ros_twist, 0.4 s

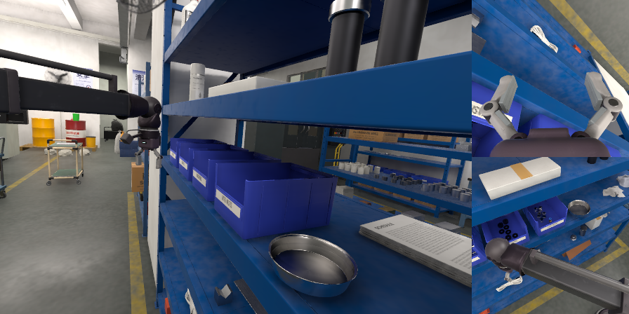R 927 -96 91, 0 0 -100, 0 100 0, 70. Camera 308 -612 266, 94 32 -15, 33 -94 8

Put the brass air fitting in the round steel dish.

twist: {linear: {x: -0.025, y: -0.010, z: 0.000}, angular: {x: 0.00, y: 0.00, z: 0.18}}
gripper: {position: 0.070}
